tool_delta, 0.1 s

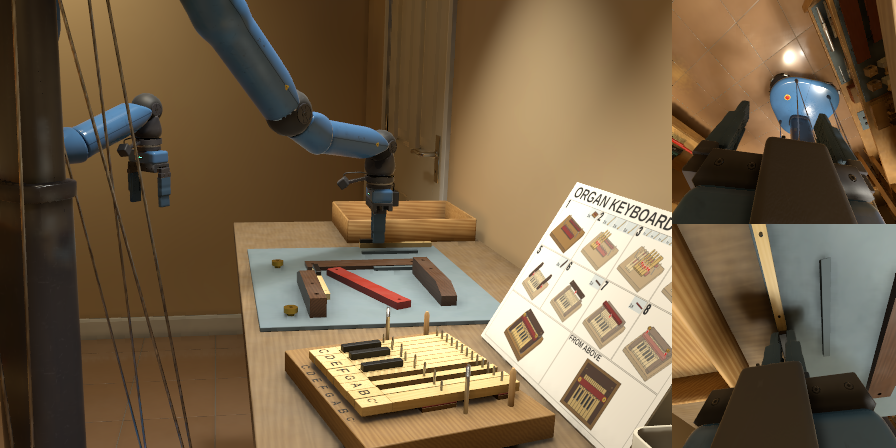R 110 416 1761, 0 100 0, 14 0 -99, 10. L -456 344 1818, 0 100 0, 82 0 -58, 94. Base. Camera 1300, 0 21 98, 100 -2 0

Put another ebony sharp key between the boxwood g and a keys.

R500501477500500500490 L500500500 B500500500
